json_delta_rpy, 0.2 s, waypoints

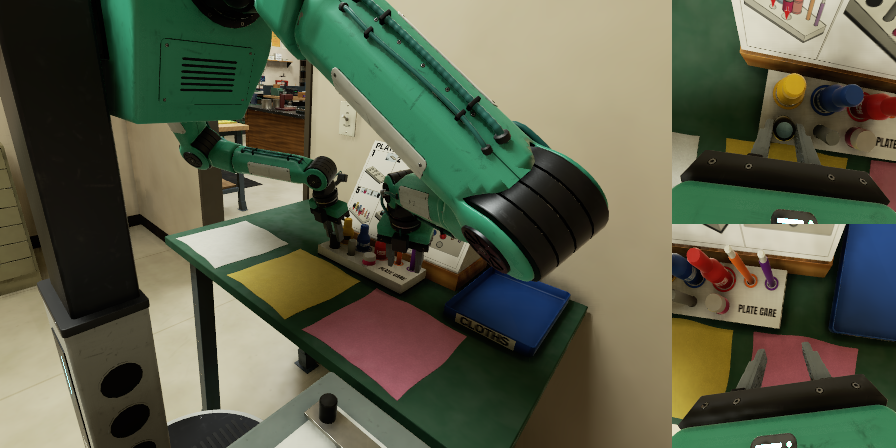R 425 -280 117, 33 10 -94, 31 -95 1, 52. L 489 1 73, 34 1 -94, 1 -100 -1, 31. Base. Camera -231 -664 507, 68 63 -38, 69 -72 6

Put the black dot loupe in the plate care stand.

{"right": {"position": {"x": -0.1, "y": -0.3, "z": -0.1}}, "left": {"position": {"x": -0.4, "y": 0.5, "z": -11.0}, "grip": 0.24}}
